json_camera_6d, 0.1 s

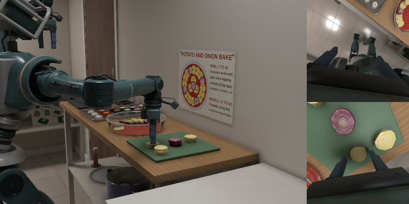R -3 138 1246, -1 98 18, 5 18 -98, 66. L -503 -266 1543, 0 98 19, 71 13 -69, 110. Base. Camera 420, 0 -98 -19
{"right": {"position": [-0.003, 0.138, 1.246], "rotation": [0.999, 0.000, 0.054, 0.053, 0.181, -0.982], "gripper": 0.066}, "left": {"position": [-0.503, -0.266, 1.543], "rotation": [0.704, -0.137, 0.697, 0.710, 0.131, -0.692], "gripper": 0.110}, "base": [0.000, 0.000, 0.000]}

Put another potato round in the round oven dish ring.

{"right": {"position": [-0.003, 0.149, 1.247], "rotation": [0.999, -0.008, 0.053, 0.053, 0.181, -0.982], "gripper": 0.066}, "left": {"position": [-0.503, -0.266, 1.543], "rotation": [0.704, -0.137, 0.697, 0.710, 0.131, -0.692], "gripper": 0.110}, "base": [0.000, 0.000, 0.000]}
